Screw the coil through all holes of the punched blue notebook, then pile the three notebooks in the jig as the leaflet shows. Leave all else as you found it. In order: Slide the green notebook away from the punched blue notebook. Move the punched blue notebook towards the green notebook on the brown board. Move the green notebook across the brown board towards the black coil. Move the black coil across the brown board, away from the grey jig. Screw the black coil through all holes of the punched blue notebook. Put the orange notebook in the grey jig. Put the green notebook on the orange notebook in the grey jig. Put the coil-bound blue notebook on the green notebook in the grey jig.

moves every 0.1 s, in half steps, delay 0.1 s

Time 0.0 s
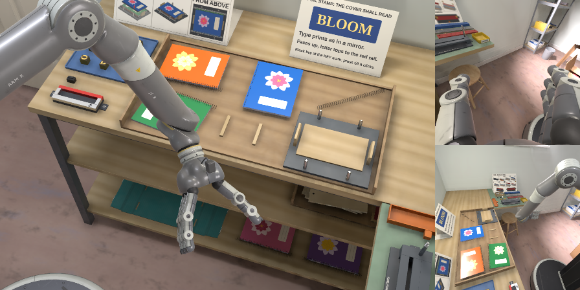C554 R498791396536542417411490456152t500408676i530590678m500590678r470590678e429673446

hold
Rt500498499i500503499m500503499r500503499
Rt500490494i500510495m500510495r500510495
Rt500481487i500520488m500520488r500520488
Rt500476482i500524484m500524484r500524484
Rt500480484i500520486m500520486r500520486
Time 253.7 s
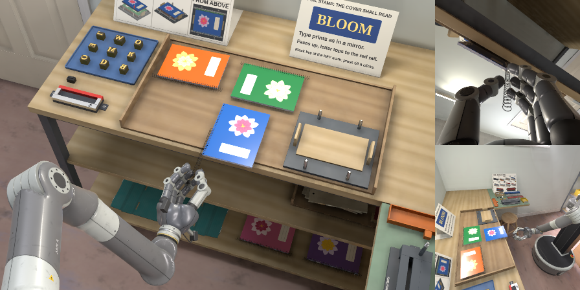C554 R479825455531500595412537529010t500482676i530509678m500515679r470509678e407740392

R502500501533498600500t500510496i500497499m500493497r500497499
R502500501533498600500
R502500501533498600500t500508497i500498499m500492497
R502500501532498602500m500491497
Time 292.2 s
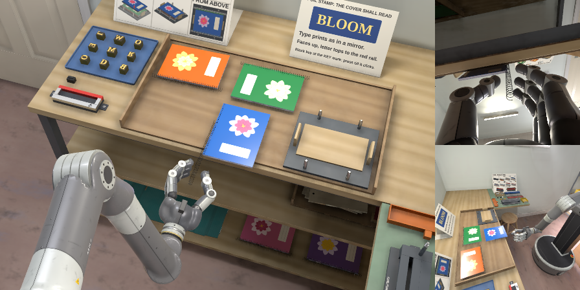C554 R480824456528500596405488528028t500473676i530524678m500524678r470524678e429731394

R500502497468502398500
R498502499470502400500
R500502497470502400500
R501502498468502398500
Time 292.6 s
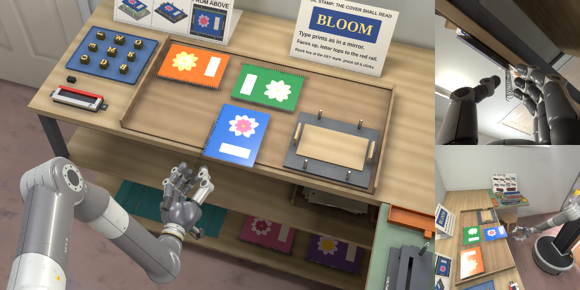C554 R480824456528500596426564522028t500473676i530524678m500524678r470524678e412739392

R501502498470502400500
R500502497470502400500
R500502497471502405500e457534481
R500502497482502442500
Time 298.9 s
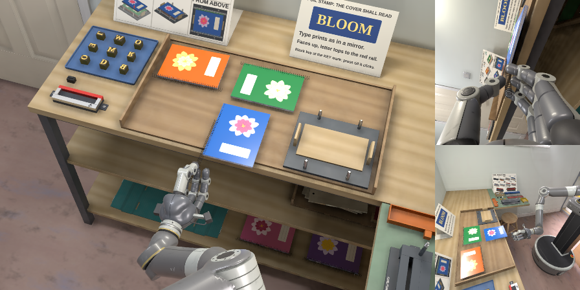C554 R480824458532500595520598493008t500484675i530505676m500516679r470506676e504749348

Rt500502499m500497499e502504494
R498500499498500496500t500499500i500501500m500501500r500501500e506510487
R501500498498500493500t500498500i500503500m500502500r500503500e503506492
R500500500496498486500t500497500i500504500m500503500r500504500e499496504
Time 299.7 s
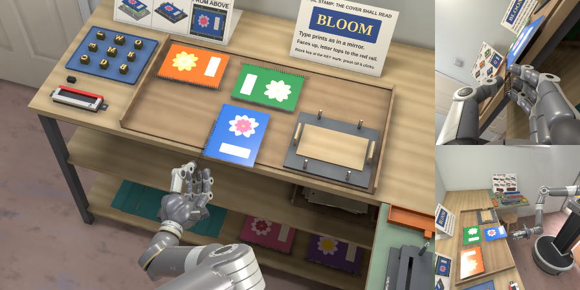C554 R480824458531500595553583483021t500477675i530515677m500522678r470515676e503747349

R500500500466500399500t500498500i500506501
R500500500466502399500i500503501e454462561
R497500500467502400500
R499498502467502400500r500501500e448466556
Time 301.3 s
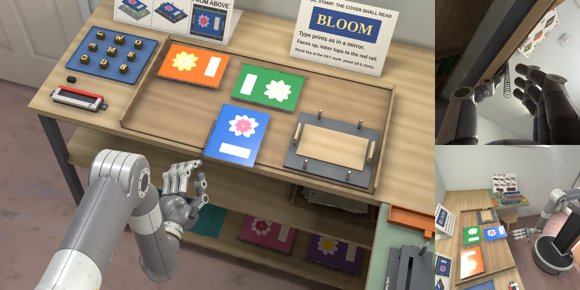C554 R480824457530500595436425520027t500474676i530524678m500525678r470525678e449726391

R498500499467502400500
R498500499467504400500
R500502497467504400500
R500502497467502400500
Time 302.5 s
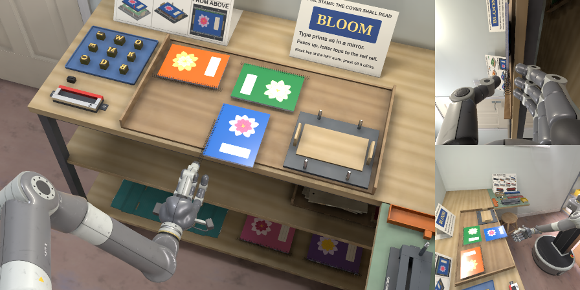C554 R480824457530500595503600499027t500474676i530524678m500525678r470525678e399745389

hold
R500500500498502499500
hold
R500500500500500500500
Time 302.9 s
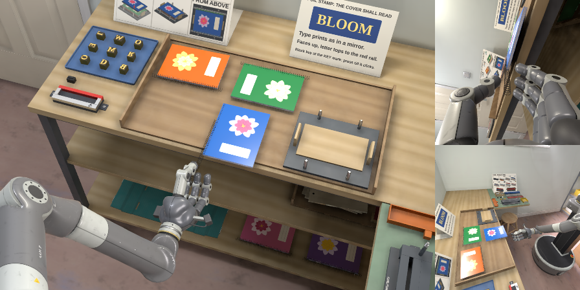C554 R480824457531500595520598493027t500474676i530524678m500525678r470525678e395748387

Rt500503500i500496500m500496500r500496500
R501500498502500501500t500504500i500495500m500495500r500495500
Rt500504500i500495500
R500500500502500504500t500504500i500495500m500495500r500495500
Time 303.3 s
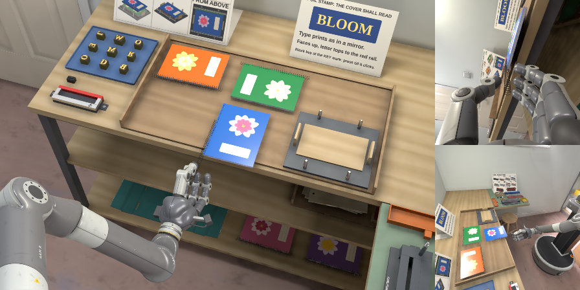C554 R480824456531500595520598494022t500476676i530521678m500521678r470521678e395748387

R500500500502500507500t500504500i500495500m500495500r500495500
R500500500503500515500t500504500i500495500m500495500r500495500
R500500500509500527500t500504500i500495500m500495500r500495500
R500500500521500557500t500504500i500495500m500495500r500495500e534476515
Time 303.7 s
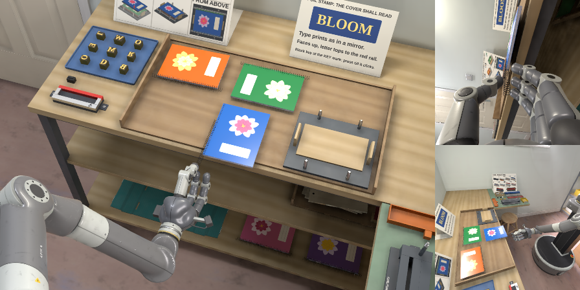C554 R480824456531500595510599496012t500480675i530515678m500516678r470516678e396747388

R502500501528500586500t500504500i500495500m500495500r500495500
R502500501531498599500t500499500i500494500m500500499r500495500
R499498502534498601500i500495500m500500499r500495500
R500498500534500601500t500502500i500499500m500497499r500499500e570460515
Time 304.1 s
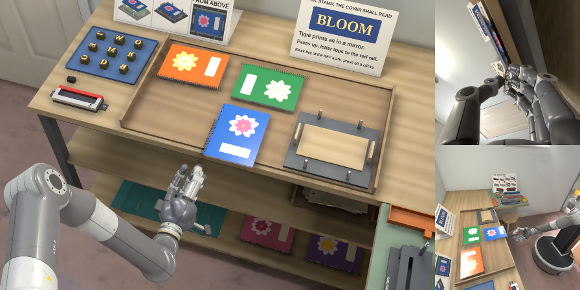C554 R480824456531500595448584517010t500481676i530510678m500515679r470510678e405741391

R502500501533500600500t500507498i500499499m500495499r500499499
R502500501533498600500t500510497i500498498m500493498r500498498
R502500501533498600500t500510496i500497498m500492498
R502500501533498600500r500497499
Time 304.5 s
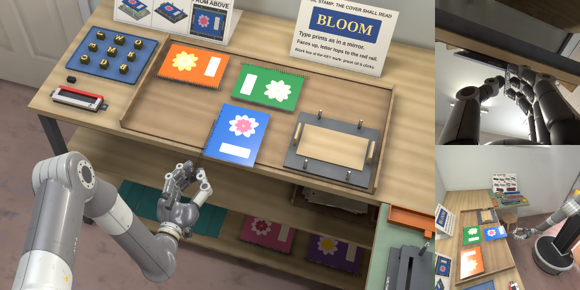C554 R479824457532500595407517531008t500483676i530507677m500515679r470508677e420733394

R502500501534498601500i500498499m500491497
R502500501533498600500r500499500
R500500500533498600500m500490497
R501500498533498600500
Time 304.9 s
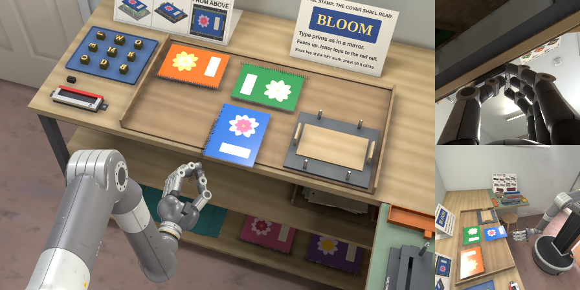C554 R479824457531500595424440525008t500484675i530505676m500515679r470506676e438728393

R503500500533498600500
R500500500533498600500
R500500500533498600500
R500502500534498601500
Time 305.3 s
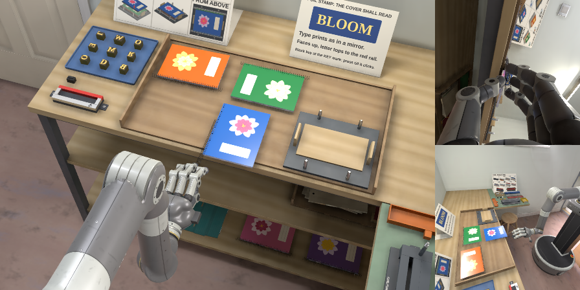C554 R479824457532500595489401503008t500484675i530505676m500515679r470506676e457726388

R501502498534498601500
R501502498533498600500e568510462
R500502500533498600500
R499502502534498601500
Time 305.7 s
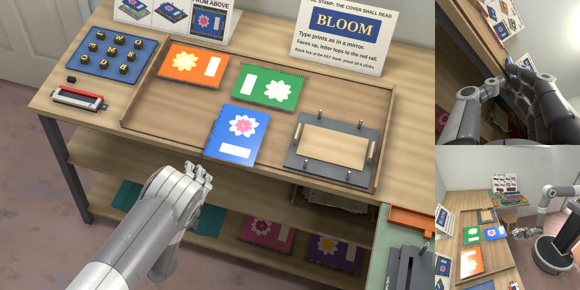C554 R480824457532500595562424479008t500484675i530505676m500515679r470506676e474728380

R500502500534496601500
R501502498533496600500e557524451
R500500500533498600500
R498500499533498600500
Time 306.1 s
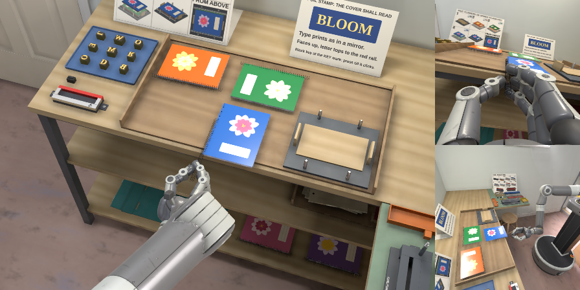C554 R480824458532500595595496468008t500484675i530505676m500515679r470506676e489733369

R501502498533498600500e546536445
R500502500534498599500
R497502500536498600500e536544442
R500500500536498600500t500507497m500489496
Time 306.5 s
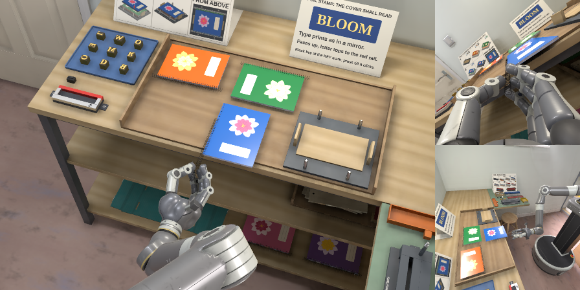C554 R480824458532500595567570477008t500484675i530505676m500515679r470506676e499742356

R501500498531498593500
R501502498518498558500e516526464
R498500499506498518500
R497500500502498501500
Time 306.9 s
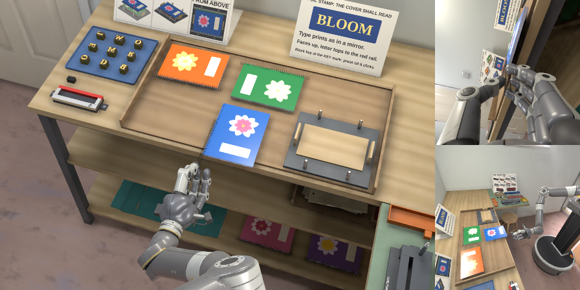C554 R480824458531500595520598493007t500484675i530505676m500515679r470506676e505751345

hold
Rt500505498m500492497
Rt500502499m500497499
R500500500500500497500t500499500i500501500m500501500r500501500
R500500500498500496500t500498500i500503500m500502500r500503500
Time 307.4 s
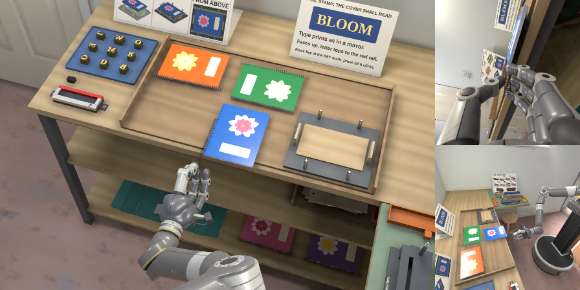C554 R480824458531500595520598493008t500483675i530505676m500515679r470506676e505750345

R500500500498500493500t500497500i500504500m500503500r500504500
R500500500497500485500t500496500i500505500m500504500r500505500
R500500500491500473500t500490500i500515501m500509499r500514501e492486519
R498502499479500443500t500493500i500515501m500507499r500514501
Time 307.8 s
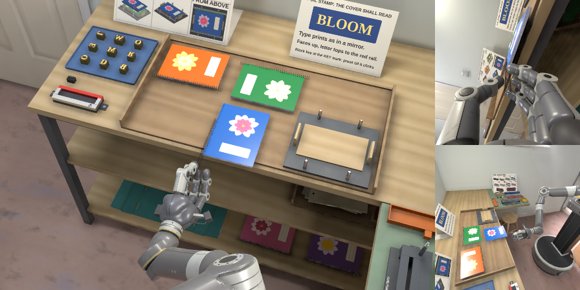C554 R480824458531500595527596492014t500481676i530508676m500518679r470509676e504750346

R500500500472500414500i500513502r500512501e473458553
R500500500469500401500r500506501
R500500500467502400500r500503501e457458563
R498500499466502399500
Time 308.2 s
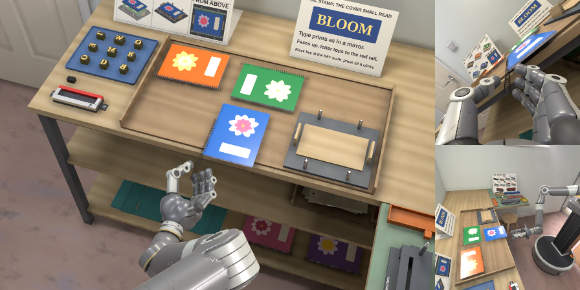C554 R480824458530500595575562477027t500474676i530523678m500525678r470523677e499742356

R499498502466502399500
R500500500467502400500e449466554
R500502500467502400500
R497500500467502400500e439472551
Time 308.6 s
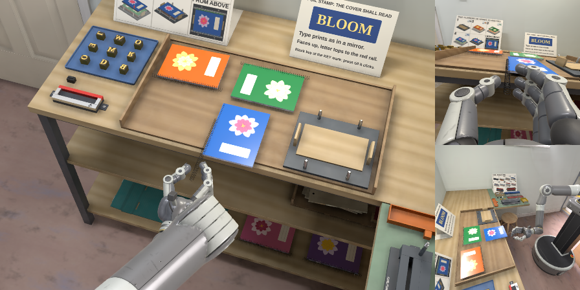C554 R480824457530500595594485470028t500474676i530524678m500525678r470524678e489733369

R500498500467502400500m500499500
R500502500467502400500e427478550
R498504499466502401500
R498500499467502400500
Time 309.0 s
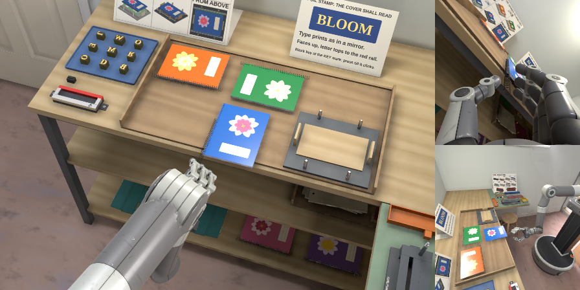C554 R480824457530500595554418483027t500474676i530524678m500525678r470524678e474728380

R500498500467502400500
R500500500467502400500
R498500499467502400500e410500533
R498502499467504400500
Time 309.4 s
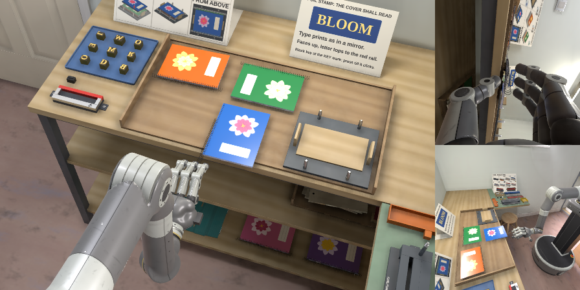C554 R480824457530500596479402506027t500474676i530524678m500524678r470524678e458726388

R498502499467502400500
R500504497467502400500
R501500498467502400500
R498502499467502400500
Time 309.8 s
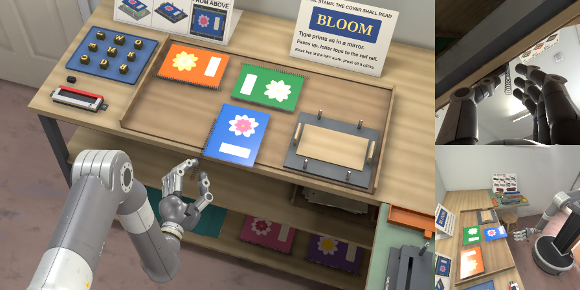C554 R480824457530500596418449525027t500474676i530524678m500524678r470524678e438728393

R498502499467502400500
R500502497467504400500
R500502497468504398500
R500502497467502400500
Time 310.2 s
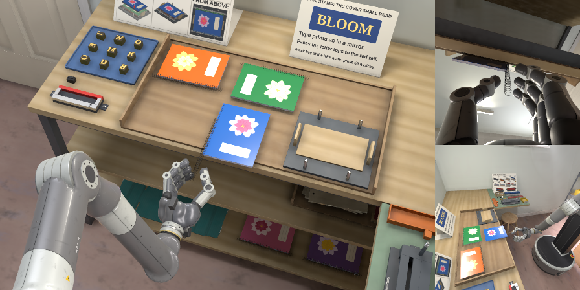C554 R480824457530500595408528529027t500474676i530524678m500524678r470524678e420733394

R500502497467502400500
R500502497467502400500e442536487
R501502498467502400500
R501500498467502400500
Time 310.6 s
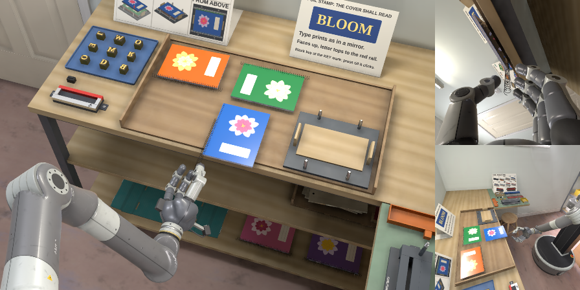C554 R480824457530500595457589513027t500474676i530524678m500524678r470524678e405741391

R500500497469500407500
R500502497482500442500
R500502500495502481500
hold
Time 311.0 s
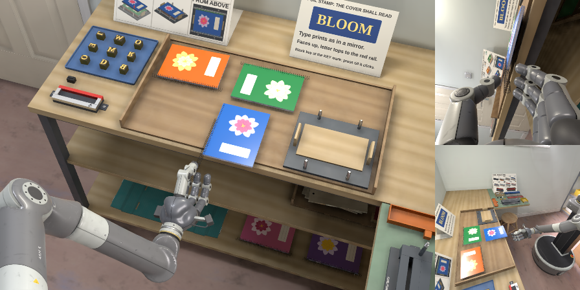C554 R480824457530500595519598494027t500474676i530524678m500524678r470524678e395749387

hold
Rt500504500i500496500m500496500r500496500
R501500498500500503500i500495500m500495500r500495500
R501500498501500506500t500504500m500495500r500495500
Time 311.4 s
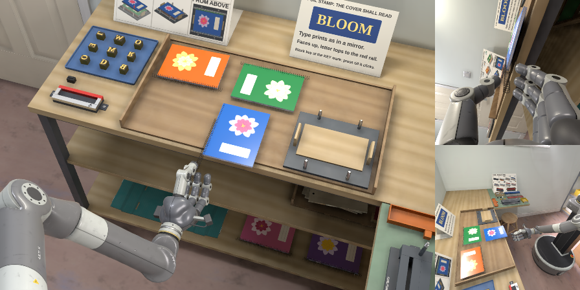C554 R480824457531500595520598494026t500474676i530524678m500524678r470524678e395749387

R500500500502500507500t500504500i500495500m500495500r500495500
R500500500504500514500t500504500i500495500m500495500r500495500e515490507
R500500500509500527500t500504500i500495500m500495500r500495500
R500500500520500559500t500504500i500495500m500495500r500495500
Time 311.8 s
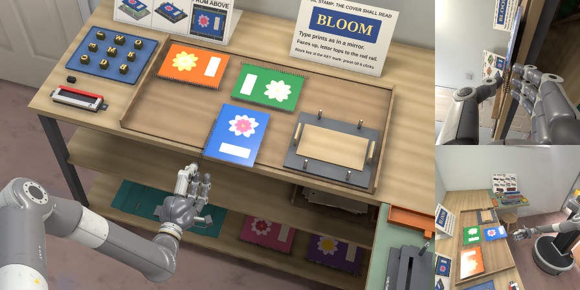C554 R480824457531500595514599496015t500479676i530517678m500518678r470518678e396748388

R500500500528500586500t500504500i500495500m500495500r500495500
R502500501533500597500t500499500i500495500m500499500r500495500
R502500501533498600500t500499500i500495500r500495500e560462517
R499500502534498601500i500495500m500500499r500495500
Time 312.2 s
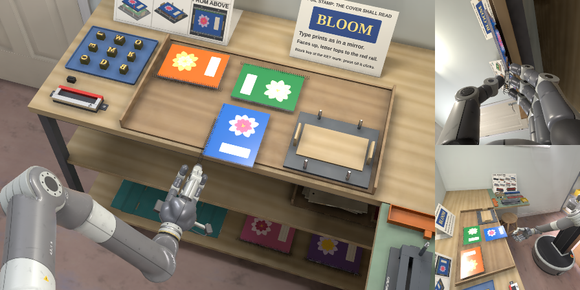C554 R480825457531500595457589514010t500481676i530512678m500515679r470512678e404742391

R502498501534500601500t500504499i500500499m500497499r500499499
R502498501533498600500t500508498i500499499m500495499r500499499e575462508
R500500500533498600500t500511496i500498498m500493498r500498498
R502500501533498600500
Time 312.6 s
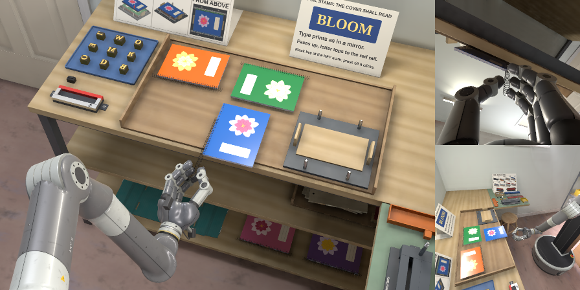C554 R480824457531500595409527530009t500482676i530509677m500514678r470508678e420734394

R502500501533498600500i500497499m500491497r500497499
R502500501533498600500
R500500500534498601500
R500500500534498601500
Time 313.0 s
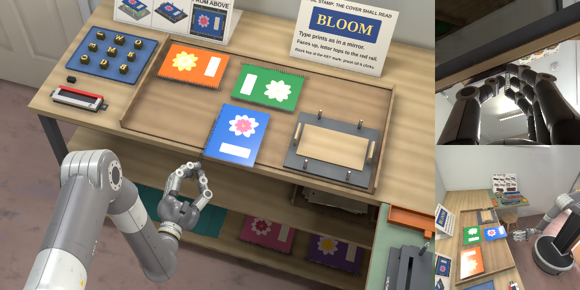C554 R480824457531500595418449527007t500484675i530506676m500515679r470506676e437728393

R502500501533498600500
R503500500533498600500
R501502498533498600500
R500502500533496600500
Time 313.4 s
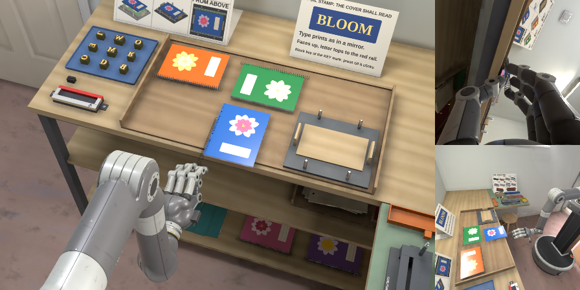C554 R480824457532499595480402506007t500484675i530506676m500515679r470505676e456726388

R500502500533496600500
R500502500533498600500e573508463
R500502500533498603500
R500502500533498603500
